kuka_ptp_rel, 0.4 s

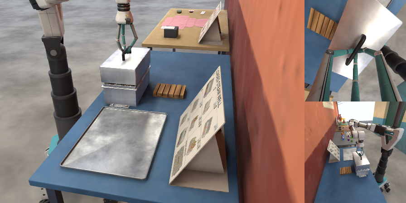R joints 108 49 -111 123 -85 78 92, 370 -138 228, -1 0 -100, -94 35 1, 0, tips 0 -7 199, 4 3 199, -4 3 199. Torso joints 435. Base. Camera 307 -1488 689, 12 86 -49, 99 -15 -1

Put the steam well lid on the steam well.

PTP_REL {A1 -1.50, A2 -0.30, A3 -0.92, A4 -0.14, A5 -1.88, A6 -1.31, A7 0.43}
GRIP(23.6)
